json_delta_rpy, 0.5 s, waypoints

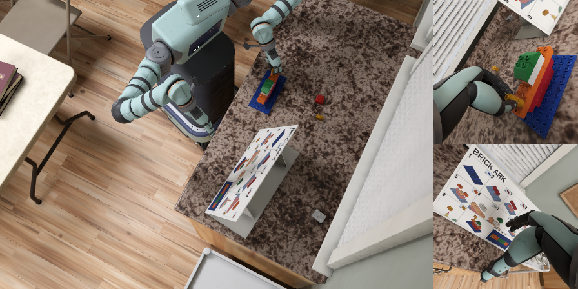R 476 -315 292, 0 0 -100, 100 0 0, 81, tips 13 -10 103, 18 89 104, 3 90 105. L 438 102 102, 4 1 -100, -99 12 -4, 8, tips 13 -30 104, 17 -52 105, 3 -49 105. Base. Camera 1010 -648 1870, -27 19 -95, 69 73 -5

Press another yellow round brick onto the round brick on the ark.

{"right": {"position": {"x": 0.0, "y": 0.0, "z": 0.1}, "rotation": {"roll": 0.0, "pitch": -0.1, "yaw": 0.0}}, "left": {"position": {"x": 0.2, "y": 0.6, "z": -4.2}, "rotation": {"roll": 0.0, "pitch": 0.1, "yaw": 0.0}, "grip": 0.00, "thumb": {"thumb_x": 0.9, "thumb_y": -10.1, "thumb_z": -3.0}, "index": {"index_x": 0.0, "index_y": 7.1, "index_z": -2.0}, "middle": {"middle_x": 0.7, "middle_y": 4.2, "middle_z": -1.3}}}
